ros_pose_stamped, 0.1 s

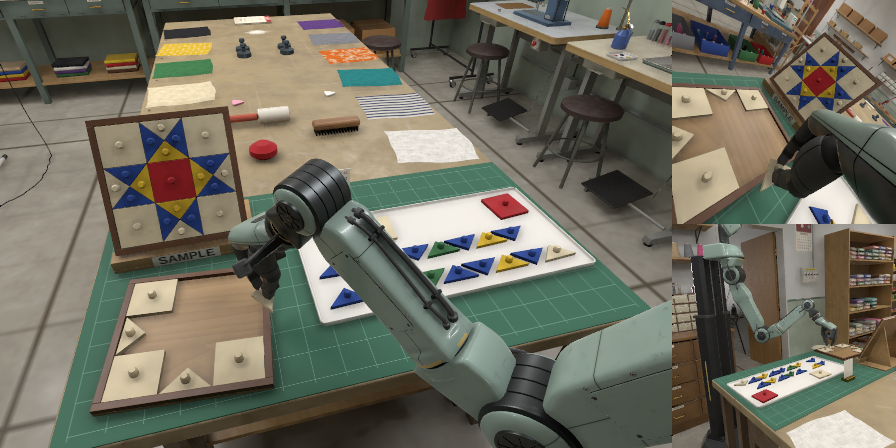R 649 86 83, -1 -1 -100, 100 -8 -1, 1, tips 20 42 148, 22 70 150, 8 54 76, -13 51 67. Base. Camera 245 339 583, 53 -57 -63, -73 -69 0
pose: {position: {x: 0.6490, y: 0.0863, z: 0.0834}, orientation: {x: 0.735, y: 0.678, z: -0.008, w: 0.001}}
gripper: {position: 0.0010}
thumb: {thumb_x: 0.0198, thumb_y: 0.0419, thumb_z: 0.1483}
index: {index_x: 0.0215, index_y: 0.0695, index_z: 0.1498}
middle: {middle_x: 0.0082, middle_y: 0.0545, middle_z: 0.0756}
ring: {ring_x: -0.0134, ring_y: 0.0513, ring_z: 0.0674}
base: {forward: 0.0000, left: 0.0000, turn_left: 0.000}

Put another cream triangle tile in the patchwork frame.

pose: {position: {x: 0.6595, y: 0.1098, z: 0.0713}, orientation: {x: 0.714, y: 0.700, z: 0.001, w: -0.001}}
gripper: {position: 0.0000}
thumb: {thumb_x: 0.0204, thumb_y: 0.0508, thumb_z: 0.1461}
index: {index_x: 0.0235, index_y: 0.0597, index_z: 0.1472}
middle: {middle_x: 0.0082, middle_y: 0.0536, middle_z: 0.0761}
ring: {ring_x: -0.0133, ring_y: 0.0505, ring_z: 0.0680}
